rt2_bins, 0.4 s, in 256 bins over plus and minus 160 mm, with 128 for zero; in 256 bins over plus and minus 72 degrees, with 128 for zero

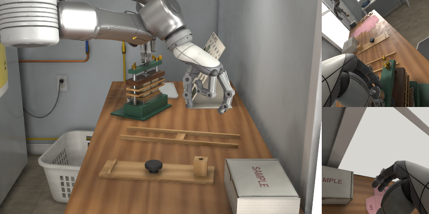R 703 -296 302, 0 0 -100, 86 -51 0, 66, tips 12 10 134, 26 92 136, 7 92 135, -11 44 71. L 545 559 229, 1 1 -100, -12 99 1, 20, tips 16 -32 133, 26 -67 135, 6 -69 135, -11 -46 60. Base. Camera 583 -1365 639, 1 95 -31, 100 -1 0

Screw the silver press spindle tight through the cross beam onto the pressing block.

0 128 128 128 128 128 128 92 128 128 128 128 128 128 128 128 128 128 128 128 129 128 129 128 128 65 241 127 128 128 128 128 128 128 128 128 128 128 128 128 128 128
